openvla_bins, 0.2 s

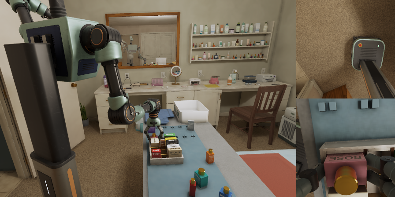R 39 258 1053, 3 96 29, 100 -4 1, 48, tips 0 -33 145, 12 32 147, -12 33 146. L -527 -266 1195, 3 95 30, 89 11 -45, 126, tips 0 75 145, 12 -74 147, -12 -74 147. Base. Camera 633, -3 -95 -30

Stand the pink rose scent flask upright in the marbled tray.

128 128 128 128 128 128 112 128 126 128 128 130 128 128 129 128 128 128 128 128 128 128 255 128 128 128 128 128 128 128 128 128 128 128 128
